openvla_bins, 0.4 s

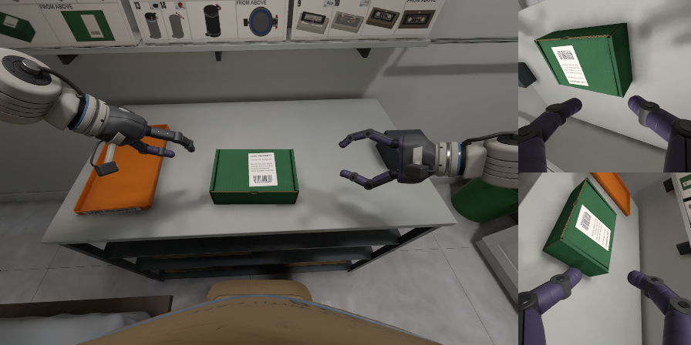R 193 -30 447, -79 -5 62, -12 -97 -22, 49, tips 0 -33 146, 0 33 146. L -177 -48 444, 52 24 82, -85 14 50, 49, tips 0 33 146, 0 -32 147. Base. Head 0 54. Camera 1311, 0 -59 -81

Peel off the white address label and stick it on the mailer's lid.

130 127 127 128 128 128 101 128 128 128 128 128 128 125 127 127 128 128 128 101 128 128 128 128 128 128 128 128 128 128 128
